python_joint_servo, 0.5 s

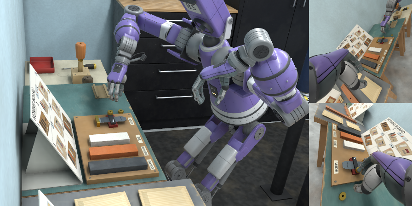R joints 145 68 -120 133 71 -47 35, 440 -161 102, 0 0 -100, 79 61 0, 38, tips 15 20 124, 24 73 125, 6 74 125, -10 40 66. L joints 112 75 -32 91 109 -107 -23, 421 382 341, 0 0 -100, -65 76 0, 30, tips 15 -24 124, 21 -69 126, 4 -69 125, -12 -70 122. Torso joints 364. Base. Camera 1142 1139 834, -51 -73 -45, -85 53 9
right.servo_j([2.539, 1.195, -2.088, 2.329, 1.242, -0.817, 0.606])
right.gripper.move(0.038)
right.move_thumb(0.015, 0.020, 0.124)
right.move_index(0.024, 0.073, 0.125)
right.move_middle(0.006, 0.074, 0.125)
right.move_ring(-0.010, 0.040, 0.066)
left.servo_j([1.962, 1.308, -0.558, 1.596, 1.911, -1.864, -0.399])
left.gripper.move(0.030)
left.move_thumb(0.015, -0.024, 0.124)
left.move_index(0.021, -0.069, 0.126)
left.move_middle(0.004, -0.069, 0.125)
left.move_ring(-0.012, -0.070, 0.122)
torso.move(0.364)
base.move(0.000, 0.000, 0.000)

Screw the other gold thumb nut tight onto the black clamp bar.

right.servo_j([2.522, 1.238, -2.087, 2.218, 1.697, -0.755, -0.161])
right.gripper.move(0.037)
right.move_thumb(0.014, 0.021, 0.124)
right.move_ring(-0.010, 0.040, 0.065)
left.servo_j([1.960, 1.309, -0.558, 1.598, 1.911, -1.862, -0.400])
